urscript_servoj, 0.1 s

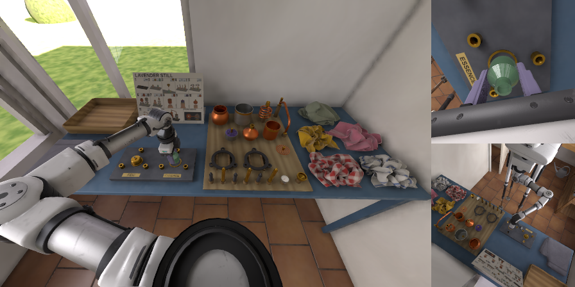R joints -81 97 97 110 -94 -81 62, 661 212 65, 0 0 -100, 100 0 0, 47. Torso joints 581. Base. Camera 249 2 612, 68 2 -74, 3 -100 0
servoj([-1.4139, 1.6961, 1.6933, 1.9201, -1.6426, -1.4145, 1.0748])
rq_move(146)
set_torso([0.581])
set_base([0.000, 0.000, 0.0000])

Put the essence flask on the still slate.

servoj([-1.4123, 1.6917, 1.6978, 1.9214, -1.6366, -1.4112, 1.0715])
rq_move(169)
